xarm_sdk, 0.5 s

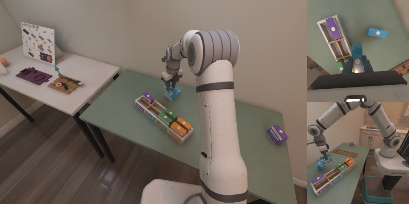R 654 158 1002, 1 0 -100, 65 -76 0, 29. Base. Camera 2 162 1588, 67 10 -74, 15 -99 0
arm.set_servo_cartesian([654.4, 158.5, 1002.2, 179.9, -0.3, 40.9])
arm.set_gripper_position(224)
base.move(0.0, 0.0, 0.0)

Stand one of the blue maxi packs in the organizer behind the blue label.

arm.set_servo_cartesian([611.1, 217.8, 971.3, 179.9, 0.1, 52.1])
arm.set_gripper_position(204)
